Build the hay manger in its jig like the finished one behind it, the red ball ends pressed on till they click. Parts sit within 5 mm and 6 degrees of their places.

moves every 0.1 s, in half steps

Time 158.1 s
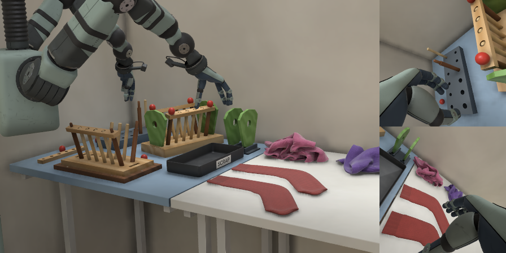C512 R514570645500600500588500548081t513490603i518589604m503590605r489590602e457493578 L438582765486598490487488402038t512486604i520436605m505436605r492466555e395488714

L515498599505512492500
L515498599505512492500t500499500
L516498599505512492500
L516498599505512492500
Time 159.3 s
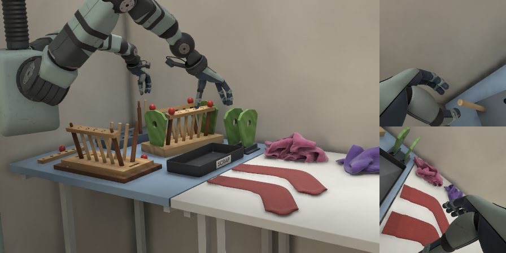C512 R514570645500600500588500548081t513490603i518589604m503590605r489590602e457493578 L449587825500600499462499407037t512485604i520436605m505436605r492466555e396521744

L499524496
hold
hold
hold
hold
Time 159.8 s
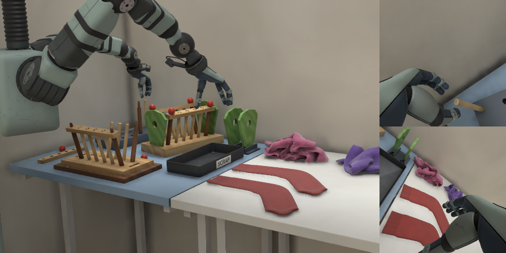C512 R514570645500600500588500548081t513490603i518589604m503590605r489590602e457493578 L449589825500600500462500407037t512485604i520436605m505436605r492466555e397523745

hold
hold
L495498493
hold
hold
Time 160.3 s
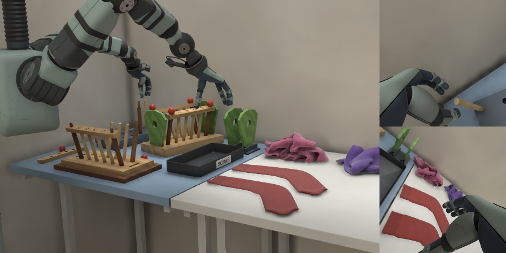C512 R514570645500600500588500548081t513490603i518589604m503590605r489590602e457493578 L449589825500600500463500407037t512485604i520436605m505436605r492466555e396523745

L498500494
hold
L498510494t500497500i500503500m500504500
L498526494t500496500i500504500m500505500
L499540496t500496500i500504500m500505500
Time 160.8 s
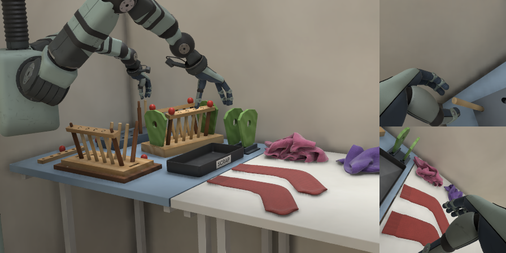C512 R514570644500600500588500548081t513490603i518589604m503590605r489590602e457493578 L449591825500600500463500407033t513484604i520438605m505439605r492466555e397524745

L499544496t500496500i500504500m500505500
L497534497t500497500i500504500m500505500
L496516495t500497500i500504500m500505500
Lt500497500i500504500m500505500
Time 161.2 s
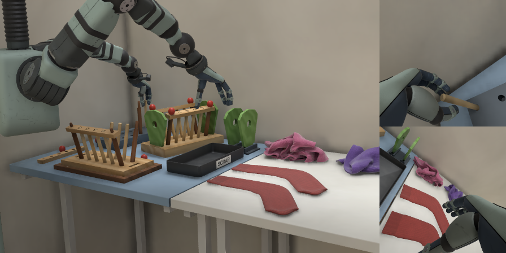C512 R514570645500600500588500548081t513490603i518589604m503590605r489590602e457493578 L449598825500600500463500407024t513480604i520443605m505445605r492466555e397528746

Lt500497500i500504500m500505500
L498498494t500496500i500504500m500505500
Lt500496500i500504500m500505500
Lt500496500i500504500m500505500
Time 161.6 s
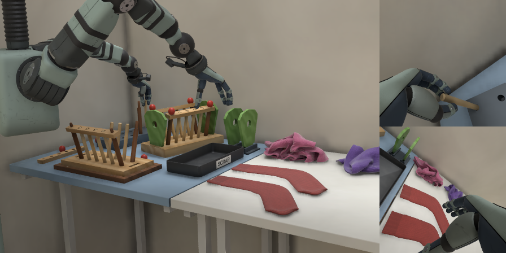C512 R514570645500600500588500548081t513490603i518589604m503590605r489590602e457493578 L449598825500600500463500407015t513476604i520447605m505450606r492466555e397528746

L498500494t500496500i500504500m500506500
Lt500496500i500504500m500506499
Lt500496500i500505500
Lt500496500i500505500m500503500
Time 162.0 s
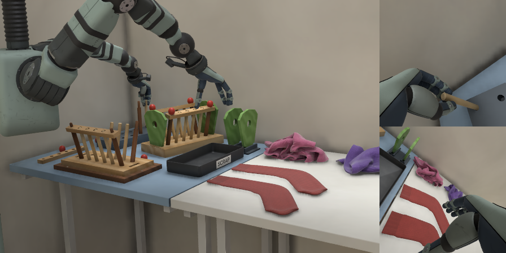C512 R514570645500600500588500548081t513490603i518589604m503590605r489590602e457493578 L449598825500600500463500407006t513472604i520451605m505456605r492466555e397528746

Lt500498499i499501499m500501499
Lt500494498i499502499m500502499r500500498
hold
Lt500493498i499504499m500503499r500500497
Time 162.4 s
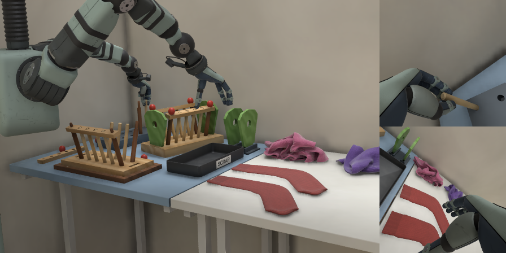C512 R514570645500600500588500548081t513490603i518589604m503590605r489590602e457493578 L449598825500600500463500407004t513471604i520451606m505457605r492466554e397528746

L498490494
L498472494i499505498r500500498
L496454495t501494499r500500498
L495442493
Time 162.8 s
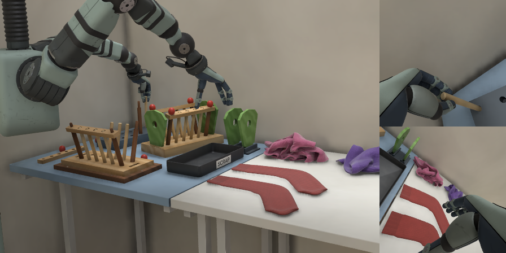C512 R514570645500600500588500548081t513490603i518589604m503590605r489590602e457493578 L449593825500600500462500407003t513471604i520452605m505459604r492466551e397525745

L489442476
L474450448499500503500m500501500r500499499
L462464423497500503500
L456484408497500503500
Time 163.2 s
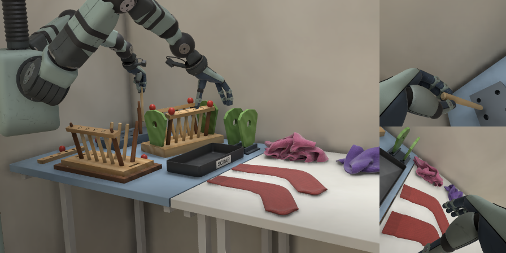C512 R514570645500600500588500548081t513490603i518589604m503590605r489590602e457493578 L444582816499600499462499407003t513471604i520452605m505459605r492465550e392508740

L455498404498500505500
L456502403498500505500
L462502401497500503500
L470502398495500504500
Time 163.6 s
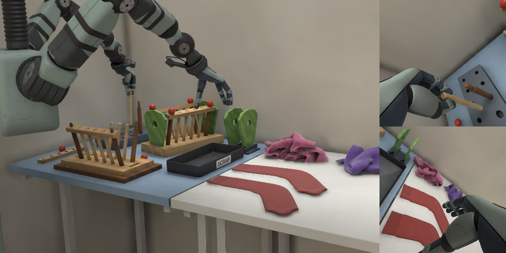C512 R514570645500600500588500548081t513490603i518589604m503590605r489590602e457493578 L435582795497600498462497407003t513471604i520452605m505459605r492465550e384493732

L480500396496498506500
L490500395496498506500
L502502392
L513502394497500503500
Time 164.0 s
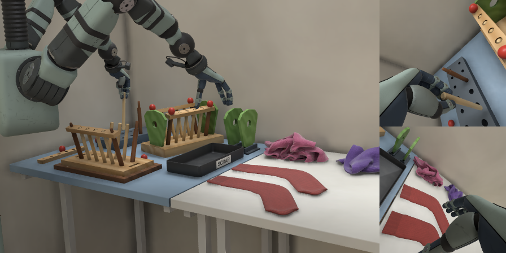C512 R514570645500600500588500548081t513490603i518589604m503590605r489590602e457493578 L432582772494600495463493407003t513471604i520452605m505459605r492465550e383485721

L523500397495500504500
L534500399495500504500
L542500403497500503500
L547502405497500503500
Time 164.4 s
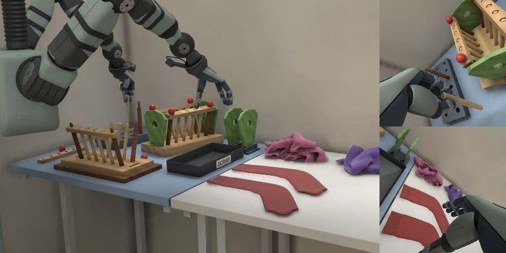C512 R514570645500600500588500548081t513490603i518589604m503590605r489590602e457493578 L439582751491599493464490407003t513471604i520452605m505459605r492465550e389482709

L548502407497500503500
L547500411497500503500
L540500425497500503500
L527500442m500499500r500499499
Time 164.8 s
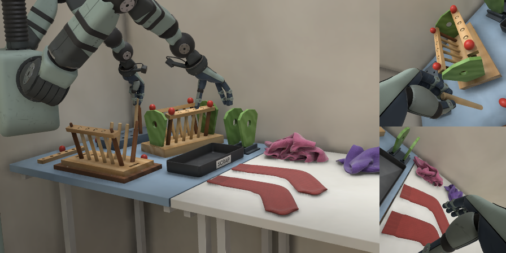C512 R514570644500600500588500548081t513490603i518589604m503590605r489590602e457493578 L449582733488599491464487408003t513471604i520451605m505459605r492465550e396483699

L516502464498500501500
L506502483
hold
hold
